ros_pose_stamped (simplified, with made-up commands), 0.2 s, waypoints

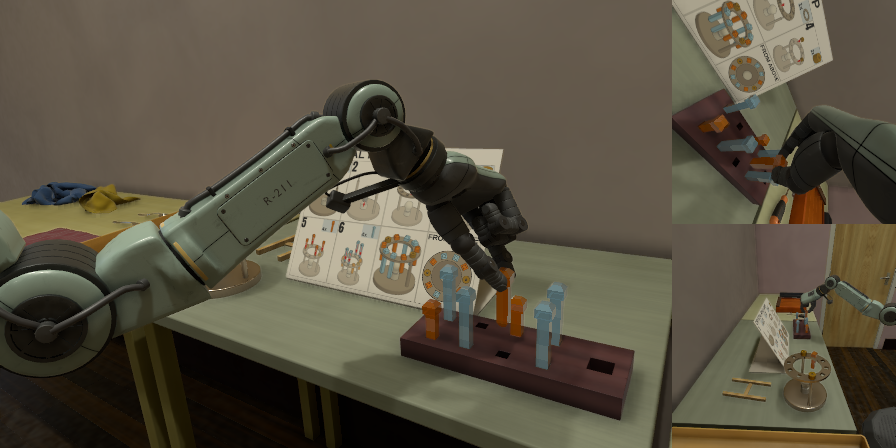R 783 -199 146, 15 -51 -85, 96 28 0, 5, tips 20 38 149, 21 72 150, 8 53 77, -13 50 68. Base. Camera 297 -530 397, 56 77 -29, 79 -61 -9
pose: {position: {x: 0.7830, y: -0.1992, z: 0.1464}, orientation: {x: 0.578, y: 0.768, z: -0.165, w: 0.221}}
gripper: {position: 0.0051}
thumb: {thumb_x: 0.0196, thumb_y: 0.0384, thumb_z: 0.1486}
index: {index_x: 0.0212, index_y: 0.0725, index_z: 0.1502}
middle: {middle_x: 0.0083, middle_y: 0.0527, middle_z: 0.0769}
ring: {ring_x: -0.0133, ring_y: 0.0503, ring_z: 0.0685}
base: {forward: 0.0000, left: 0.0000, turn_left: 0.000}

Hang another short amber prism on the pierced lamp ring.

pose: {position: {x: 0.7828, y: -0.1972, z: 0.1822}, orientation: {x: 0.578, y: 0.768, z: -0.166, w: 0.220}}
gripper: {position: 0.0000}
thumb: {thumb_x: 0.0205, thumb_y: 0.0464, thumb_z: 0.1466}
index: {index_x: 0.0222, index_y: 0.0645, index_z: 0.1482}
middle: {middle_x: 0.0083, middle_y: 0.0534, middle_z: 0.0762}
ring: {ring_x: -0.0143, ring_y: 0.0522, ring_z: 0.0678}
base: {forward: -0.0001, left: 0.0000, turn_left: 0.000}
